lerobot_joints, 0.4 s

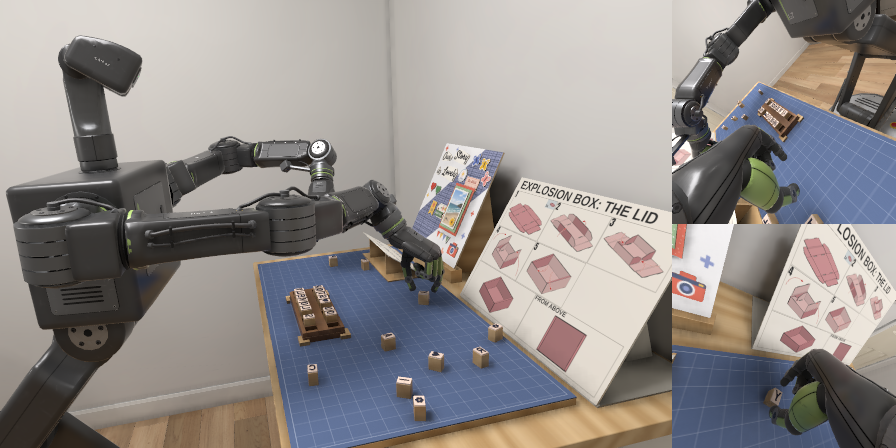R joints 87 -10 -93 48 -127 81 -95, 624 66 56, 0 0 -100, 92 -39 0, 18, tips 15 24 125, 15 70 126, 6 43 74, -10 40 66, -21 39 59. L joints 108 70 -107 95 133 -81 -79, 408 308 126, 0 0 -100, 18 98 0, 22, tips 15 -21 124, 15 -73 126, 7 -44 74, -10 -41 66, -21 -39 59. Torso joints 370. Base. Camera 386 -859 456, 6 96 -26, 99 -8 -7
{"right_j1.pos": 87.5, "right_j2.pos": -9.6, "right_j3.pos": -93.5, "right_j4.pos": 48.4, "right_j5.pos": -126.7, "right_j6.pos": 81.4, "right_j7.pos": -94.8, "right_grip.pos": 19, "right_thumb_x.pos": 14.8, "right_thumb_y.pos": 23.7, "right_thumb_z.pos": 124.6, "right_index_x.pos": 15.0, "right_index_y.pos": 70.2, "right_index_z.pos": 125.8, "right_middle_x.pos": 6.0, "right_middle_y.pos": 43.2, "right_middle_z.pos": 74.3, "right_ring_x.pos": -10.0, "right_ring_y.pos": 40.4, "right_ring_z.pos": 65.9, "right_little_x.pos": -21.3, "right_little_y.pos": 39.4, "right_little_z.pos": 59.2, "left_j1.pos": 108.3, "left_j2.pos": 69.6, "left_j3.pos": -107.2, "left_j4.pos": 95.0, "left_j5.pos": 132.6, "left_j6.pos": -80.9, "left_j7.pos": -78.9, "left_grip.pos": 23, "left_thumb_x.pos": 14.9, "left_thumb_y.pos": -21.2, "left_thumb_z.pos": 124.4, "left_index_x.pos": 15.0, "left_index_y.pos": -72.9, "left_index_z.pos": 125.6, "left_middle_x.pos": 6.6, "left_middle_y.pos": -43.5, "left_middle_z.pos": 74.0, "left_ring_x.pos": -9.9, "left_ring_y.pos": -40.5, "left_ring_z.pos": 65.6, "left_little_x.pos": -21.3, "left_little_y.pos": -39.5, "left_little_z.pos": 59.2, "t1.pos": 370.0, "forward.pos": 0.0, "left.pos": 0.0, "turn_left.pos": 0.0}

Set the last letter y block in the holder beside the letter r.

{"right_j1.pos": 86.0, "right_j2.pos": -10.2, "right_j3.pos": -94.5, "right_j4.pos": 47.4, "right_j5.pos": -127.5, "right_j6.pos": 80.2, "right_j7.pos": -93.8, "right_grip.pos": 3, "right_thumb_x.pos": 15.4, "right_thumb_y.pos": 32.4, "right_thumb_z.pos": 123.6, "right_index_x.pos": 15.6, "right_index_y.pos": 60.6, "right_index_z.pos": 124.8, "right_middle_x.pos": 5.8, "right_middle_y.pos": 43.5, "right_middle_z.pos": 74.0, "right_ring_x.pos": -10.1, "right_ring_y.pos": 40.6, "right_ring_z.pos": 65.4, "right_little_x.pos": -21.0, "right_little_y.pos": 39.5, "right_little_z.pos": 59.2, "left_j1.pos": 108.3, "left_j2.pos": 69.6, "left_j3.pos": -107.2, "left_j4.pos": 95.1, "left_j5.pos": 132.6, "left_j6.pos": -80.9, "left_j7.pos": -78.8, "left_grip.pos": 23, "left_thumb_x.pos": 14.9, "left_thumb_y.pos": -20.6, "left_thumb_z.pos": 124.8, "left_index_x.pos": 15.2, "left_index_y.pos": -73.4, "left_index_z.pos": 125.2, "left_middle_x.pos": 6.6, "left_middle_y.pos": -43.6, "left_middle_z.pos": 74.2, "left_ring_x.pos": -9.9, "left_ring_y.pos": -40.5, "left_ring_z.pos": 65.5, "left_little_x.pos": -21.0, "left_little_y.pos": -39.5, "left_little_z.pos": 59.3, "t1.pos": 370.0, "forward.pos": 0.0, "left.pos": 0.0, "turn_left.pos": 0.0}
